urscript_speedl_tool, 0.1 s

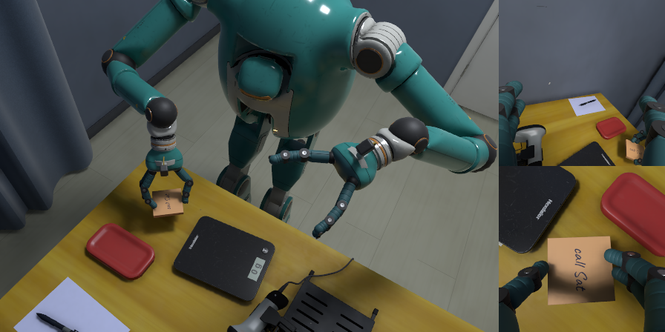R -151 884 578, 3 89 -46, -98 -6 -19, 67, tips 0 -47 146, 12 33 147, -12 42 147. L 126 567 396, -87 18 -46, -48 -17 86, 126, tips 0 75 145, 12 -74 147, -12 -74 147. Camera 963, 6 78 62, 100 -7 0

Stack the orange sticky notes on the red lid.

speedl(in_tool([0.079, 0.102, 0.040, -0.32, -0.01, 0.60]), a=5) # right
rq_move(150) # right
set_thumb([0.000, 0.000, 0.000]) # right
set_index([0.000, 0.000, 0.000]) # right
set_middle([0.000, 0.000, 0.000]) # right
speedl(in_tool([0.000, 0.000, 0.000, 0.00, 0.00, 0.00]), a=5) # left
rq_move(0) # left
set_thumb([0.000, 0.000, 0.000]) # left
set_index([0.000, 0.000, 0.000]) # left
set_middle([0.000, 0.000, 0.000]) # left
